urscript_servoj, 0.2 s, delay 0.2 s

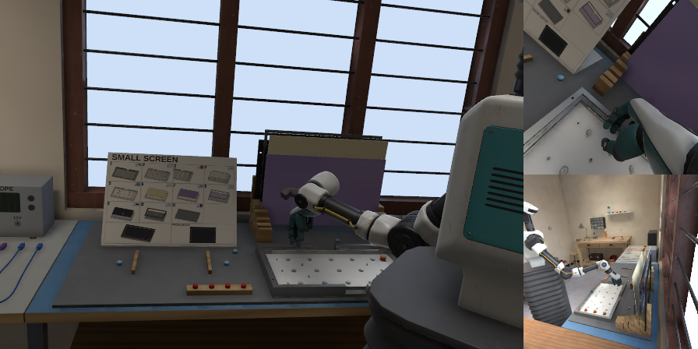R joints 29 17 69 -2 -69 33, 567 -419 898, -4 6 -100, 80 -60 -7, 14, tips 15 33 124, 24 61 126, 6 62 125, -10 40 66, -22 39 59. Torso joints 440. Base. Camera -64 727 1433, 55 -80 -25, -81 -58 8
servoj([0.4983, 0.2970, 1.2050, -0.0282, -1.2068, 0.5841])
rq_move(219)
set_thumb([0.015, 0.033, 0.124])
set_index([0.024, 0.061, 0.126])
set_middle([0.006, 0.062, 0.125])
set_ring([-0.010, 0.040, 0.066])
set_little([-0.022, 0.039, 0.059])
set_torso([0.440])
set_base([0.000, 0.000, 0.0000])

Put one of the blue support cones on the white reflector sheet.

servoj([0.5197, 0.2277, 1.1985, -0.1014, -1.2009, 0.5761])
set_index([0.024, 0.061, 0.125])
set_middle([0.006, 0.061, 0.125])
